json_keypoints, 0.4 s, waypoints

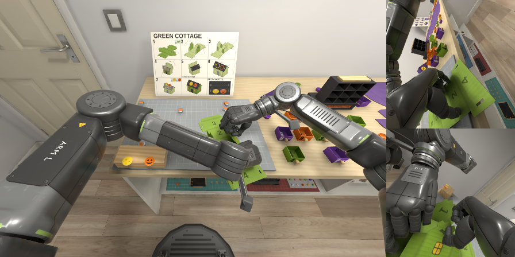R 437 -122 74, -7 38 -92, -15 91 39, 1, tips 17 24 107, 20 35 72, 6 44 75, -10 40 66, -21 39 60. L 360 -164 23, 41 11 -90, -26 97 0, 46, tips 13 -5 124, 14 -88 125, 6 -44 73, -10 -41 65, -21 -39 58. Base. Head 0 45. Camera 108 -2 492, 65 0 -76, 0 -100 0
{"right": {"points": [444.9, -167.6, 184.1, 438.5, -130.9, 69.6, 435.4, -112.2, 77.6], "thumb": [16.7, 23.9, 106.5], "index": [20.1, 35.2, 72.0], "middle": [6.3, 43.8, 74.7], "ring": [-10.1, 40.2, 66.1], "little": [-21.5, 39.4, 59.5]}, "left": {"points": [310.4, -177.4, 131.1, 351.5, -132.4, 22.7, 368.5, -195.8, 22.7], "thumb": [13.5, -5.1, 124.2], "index": [14.3, -88.0, 124.9], "middle": [6.1, -43.5, 73.3], "ring": [-9.5, -40.8, 65.0], "little": [-20.9, -39.2, 58.2]}, "base": [0.0, 0.0, 0.000], "head": [-0.001, 0.787]}

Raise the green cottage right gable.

{"right": {"points": [440.4, -157.7, 161.4, 434.5, -120.9, 46.8, 431.2, -101.2, 55.4], "thumb": [16.5, 24.2, 106.3], "index": [20.0, 35.6, 72.0], "middle": [6.3, 43.8, 74.1], "ring": [-9.5, 40.3, 66.1], "little": [-21.0, 39.7, 59.3]}, "left": {"points": [310.2, -177.2, 127.4, 351.2, -131.6, 19.0, 367.8, -195.8, 18.6], "thumb": [15.4, -3.8, 124.3], "index": [15.3, -88.9, 125.0], "middle": [6.1, -43.6, 72.5], "ring": [-9.5, -40.8, 65.2], "little": [-21.4, -39.0, 57.4]}, "base": [-0.2, -0.4, 0.000], "head": [0.001, 0.786]}
